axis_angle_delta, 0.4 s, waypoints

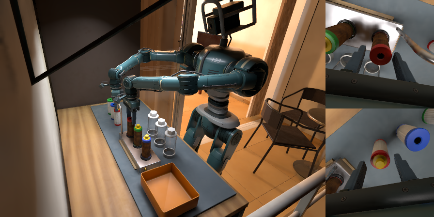R 518 -303 138, -1 1 -100, -33 -94 -1, 58. L 501 -102 154, 0 1 -100, 3 -100 -1, 56. Base. Camera 824 744 671, -47 -77 -44, -87 49 7

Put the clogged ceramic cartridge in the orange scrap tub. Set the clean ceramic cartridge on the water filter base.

right position: 0.0 -0.1 -2.0; rotation: 0.61 -0.45 -0.65 0.1
left gripper: 5.6
base: 0.0 0.0 0.0
